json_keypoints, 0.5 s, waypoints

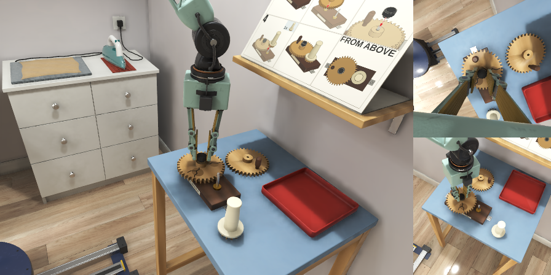R 825 -339 93, 0 0 -100, 85 -52 0, 29. Camera 448 -948 594, 46 71 -53, 86 -50 6
{"arm": {"points": [825.6, -339.1, 212.6, 804.2, -326.2, 92.7, 846.3, -351.9, 92.5]}}

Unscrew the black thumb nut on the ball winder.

{"arm": {"points": [825.5, -339.2, 212.4, 805.7, -344.8, 92.5, 844.8, -333.7, 92.4]}}
